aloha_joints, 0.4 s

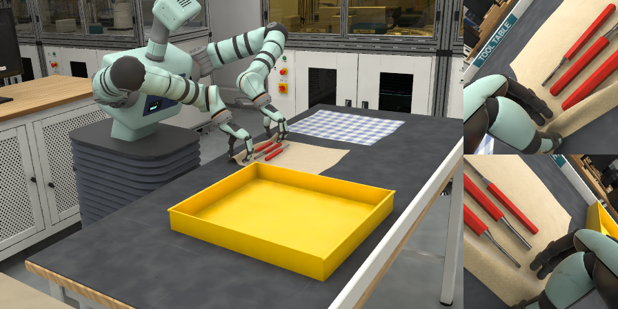R joints 125 63 -104 125 76 -80 125, 565 -115 762, 3 0 -100, 100 -2 3, 41, tips 13 -1 104, 18 53 105, 4 51 105. L joints 127 57 -105 121 77 -79 126, 568 81 763, 4 0 -100, -100 2 -4, 19, tips 12 -18 105, 18 -50 106, 3 -50 105. Torso joints 66. Base. Camera 1373 -1294 1289, -55 76 -34, 82 57 -5
[2.221, 0.989, -1.837, 2.117, 1.347, -1.378, 2.203, 0.23, 0.012, -0.018, 0.105, 0.018, -0.050, 0.106, 0.003, -0.050, 0.105, 2.176, 1.099, -1.816, 2.174, 1.326, -1.396, 2.188, 0.51, 0.013, -0.001, 0.104, 0.018, 0.053, 0.105, 0.004, 0.051, 0.105, 0.066, 0.000, 0.000, 0.000]

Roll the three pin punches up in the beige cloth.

[2.219, 0.986, -1.835, 2.106, 1.344, -1.373, 2.195, 0.00, 0.012, -0.029, 0.105, 0.018, -0.039, 0.105, 0.003, -0.041, 0.106, 2.171, 1.097, -1.816, 2.164, 1.321, -1.391, 2.181, 0.39, 0.013, 0.000, 0.104, 0.018, 0.045, 0.106, 0.004, 0.043, 0.105, 0.066, 0.000, 0.000, 0.000]
